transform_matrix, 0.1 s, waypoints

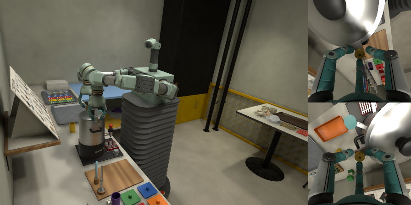R 465 -94 1061, 0 0 -100, 86 51 0, 34, tips 0 -25 147, 22 13 147, -22 12 146. L 491 105 1062, 0 1 -100, -100 -3 0, 34, tips 0 25 146, 21 -12 146, -22 -13 147. Base. Camera 909 1035 1573, -63 -69 -35, -77 63 12
right matrix: -0.509 0.861 -0.001 0.465 0.861 0.509 0.003 -0.094 0.003 0.000 -1.000 1.061; gripper: 0.034; thumb: 0.000 -0.025 0.147; index: 0.022 0.013 0.147; middle: -0.022 0.012 0.146
left matrix: 0.029 -1.000 -0.002 0.491 -1.000 -0.029 0.006 0.105 -0.006 0.002 -1.000 1.062; gripper: 0.034; thumb: 0.000 0.025 0.146; index: 0.021 -0.012 0.146; middle: -0.022 -0.013 0.147
base: 0.000 0.000 0.000

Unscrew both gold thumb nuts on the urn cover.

right matrix: -0.514 0.858 -0.002 0.465 0.858 0.514 0.002 -0.094 0.003 0.000 -1.000 1.061; gripper: 0.023; thumb: 0.000 -0.020 0.147; index: 0.017 0.010 0.147; middle: -0.014 0.008 0.146
left matrix: 0.035 -0.999 -0.001 0.491 -0.999 -0.035 0.007 0.105 -0.007 0.001 -1.000 1.061; gripper: 0.024; thumb: 0.000 0.017 0.146; index: 0.017 -0.010 0.146; middle: -0.018 -0.010 0.147
